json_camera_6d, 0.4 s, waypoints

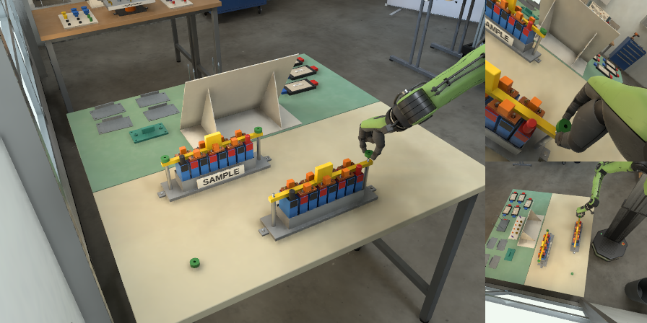R 355 -26 1217, 3 79 61, -48 -52 70, 11, tips 15 29 124, 15 64 125, 7 45 63, -10 43 56. Base. Camera 879, -4 -80 -60
{"arm": {"position": [0.355, -0.026, 1.217], "rotation": [-0.875, 0.321, -0.363, -0.484, -0.524, 0.701], "gripper": 0.011, "thumb": [0.015, 0.029, 0.124], "index": [0.015, 0.064, 0.125], "middle": [0.007, 0.045, 0.063], "ring": [-0.010, 0.043, 0.056]}, "base": [0.000, 0.000, 0.000]}

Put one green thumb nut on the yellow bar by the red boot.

{"arm": {"position": [0.355, -0.025, 1.219], "rotation": [-0.881, 0.310, -0.359, -0.473, -0.526, 0.707], "gripper": 0.000, "thumb": [0.015, 0.041, 0.121], "index": [0.017, 0.052, 0.122], "middle": [0.007, 0.045, 0.063], "ring": [-0.010, 0.042, 0.056]}, "base": [0.000, 0.000, 0.000]}
